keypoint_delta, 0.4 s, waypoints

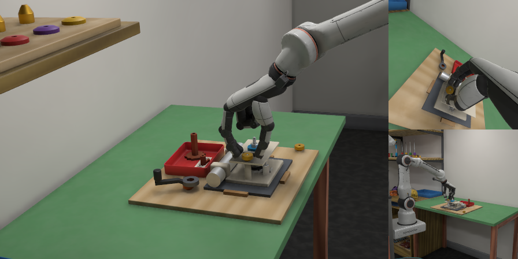R 97 549 1352, 0 100 -1, -89 0 45, 34, tips 21 39 176, 34 94 178, 9 96 178, -14 57 90, -30 55 81. Base. Camera 659, -2 34 94, 100 6 0

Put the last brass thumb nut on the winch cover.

R530450540496500502504500498t500500500i500500500m500498500r500500503l500500503 B500500500
